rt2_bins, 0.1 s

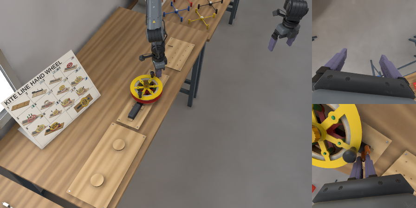R 222 -556 864, 0 0 -100, -100 9 0, 12. L 463 -18 1117, 0 0 -100, 0 100 0, 94. Base. Camera 1260 -938 2097, -55 20 -81, 34 94 0

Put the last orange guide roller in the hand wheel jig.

0 128 127 128 128 128 128 255 128 128 128 128 128 128 0 128 128 128
